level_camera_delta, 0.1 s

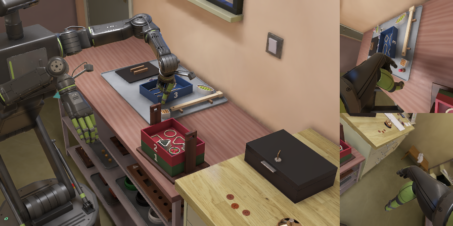R -276 834 1210, 0 100 0, 65 0 -76, 96, tips 15 -12 123, 21 106 124, 4 106 125, -13 107 122, -28 104 102. L -16 969 1640, -25 96 -11, -20 -16 -97, 31, tips 15 -15 124, 15 -78 126, 6 -43 74, -10 -40 66, -22 -39 60. Base. Camera 1108, 0 54 84, 100 0 0

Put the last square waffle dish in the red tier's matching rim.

R500500500 L500521522498483502499t500500500i500500500m500500500r499500500l500500500 B500500500
